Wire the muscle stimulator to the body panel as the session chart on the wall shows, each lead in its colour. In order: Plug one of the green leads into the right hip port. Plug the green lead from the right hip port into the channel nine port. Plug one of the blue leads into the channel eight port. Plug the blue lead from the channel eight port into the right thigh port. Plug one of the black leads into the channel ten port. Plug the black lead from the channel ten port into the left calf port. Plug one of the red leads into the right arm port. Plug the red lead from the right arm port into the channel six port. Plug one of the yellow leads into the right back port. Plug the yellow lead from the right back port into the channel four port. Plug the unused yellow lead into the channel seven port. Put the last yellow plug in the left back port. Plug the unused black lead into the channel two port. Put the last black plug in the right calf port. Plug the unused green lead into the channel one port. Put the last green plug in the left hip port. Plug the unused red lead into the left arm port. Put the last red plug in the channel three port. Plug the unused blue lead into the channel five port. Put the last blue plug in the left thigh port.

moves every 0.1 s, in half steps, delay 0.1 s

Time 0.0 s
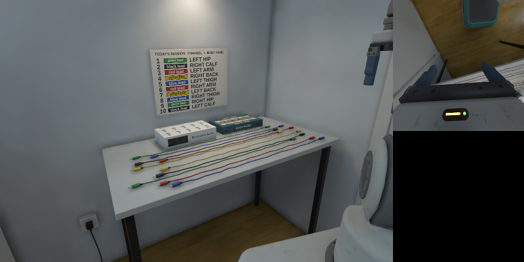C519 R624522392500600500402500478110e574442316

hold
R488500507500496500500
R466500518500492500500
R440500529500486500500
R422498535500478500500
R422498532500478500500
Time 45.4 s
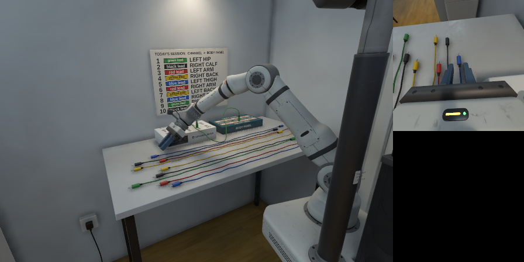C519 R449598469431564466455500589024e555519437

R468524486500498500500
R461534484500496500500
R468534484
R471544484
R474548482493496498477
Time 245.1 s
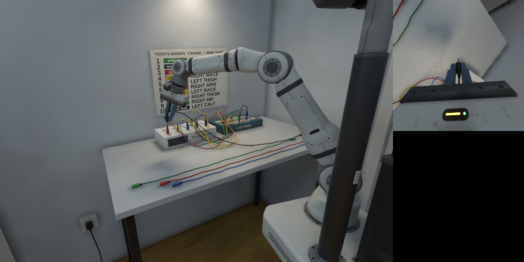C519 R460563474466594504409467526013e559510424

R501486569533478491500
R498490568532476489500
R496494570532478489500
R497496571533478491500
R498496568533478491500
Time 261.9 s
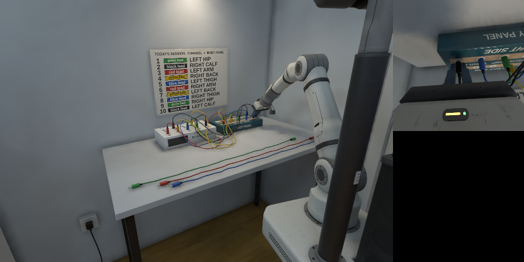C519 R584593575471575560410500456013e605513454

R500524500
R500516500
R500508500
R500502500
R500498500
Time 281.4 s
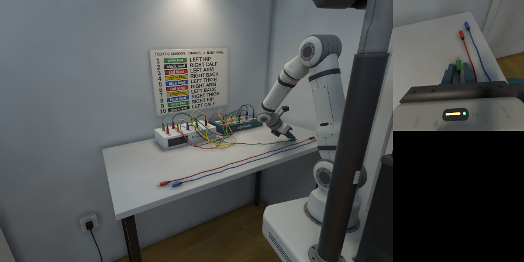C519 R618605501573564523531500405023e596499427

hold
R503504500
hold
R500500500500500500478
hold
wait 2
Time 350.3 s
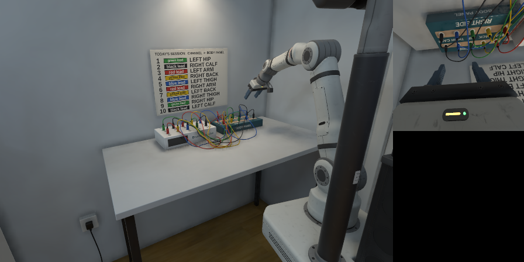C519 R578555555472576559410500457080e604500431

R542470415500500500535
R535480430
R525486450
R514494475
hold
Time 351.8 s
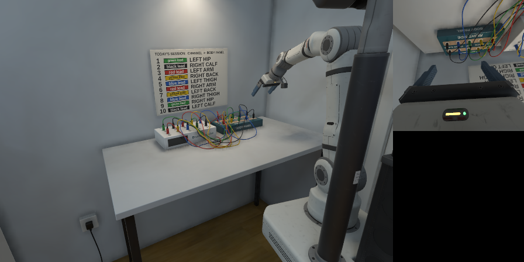C519 R585551542472575559410500456110e606495415

done
